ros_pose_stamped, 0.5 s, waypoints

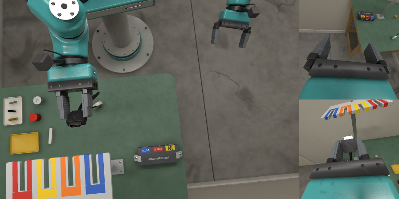R 698 -91 500, 99 -13 -8, -13 -99 0, 39. L 534 409 250, 84 -33 -43, -35 -94 5, 94. Camera 765 61 958, -13 3 -99, 23 97 0
right_pose: {position: {x: 0.6976, y: -0.0907, z: 0.4999}, orientation: {x: 0.733, y: -0.048, z: 0.677, w: 0.044}}
right_gripper: {position: 0.0388}
left_pose: {position: {x: 0.5337, y: 0.4093, z: 0.2502}, orientation: {x: 0.833, y: -0.136, z: 0.524, w: 0.114}}
left_gripper: {position: 0.0940}

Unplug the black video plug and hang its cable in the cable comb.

right_pose: {position: {x: 0.6950, y: -0.0969, z: 0.5766}, orientation: {x: 0.707, y: -0.046, z: 0.704, w: 0.047}}
right_gripper: {position: 0.0289}
left_pose: {position: {x: 0.5338, y: 0.4093, z: 0.2501}, orientation: {x: 0.833, y: -0.136, z: 0.524, w: 0.114}}
